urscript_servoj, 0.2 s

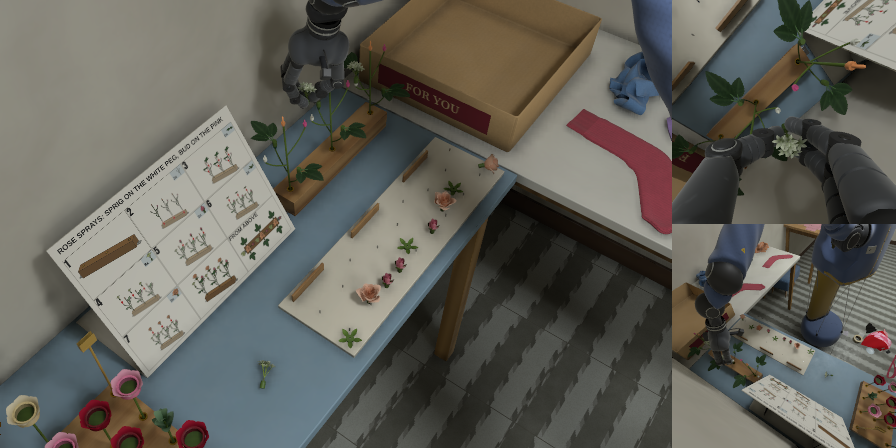R joints -3 128 -51 80 -31 35 104, 401 -1102 220, 12 -19 -98, 96 -22 16, 0, tips 0 -11 177, 15 10 178, -15 10 177. Torso joints 623. Base. Camera 730 -60 1183, -22 -58 -78, -94 35 0
servoj([-0.0533, 2.2364, -0.8938, 1.4036, -0.5348, 0.6063, 1.8215])
rq_move(255)
set_thumb([0.000, -0.011, 0.177])
set_index([0.015, 0.010, 0.178])
set_middle([-0.015, 0.010, 0.177])
set_torso([0.623])
set_base([0.000, 0.000, 0.0000])

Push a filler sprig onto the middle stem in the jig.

servoj([-0.0598, 2.2319, -0.8797, 1.3908, -0.5488, 0.6055, 1.8636])
set_thumb([0.000, -0.008, 0.176])
set_index([0.015, 0.005, 0.177])
set_base([0.000, 0.000, 0.0002])
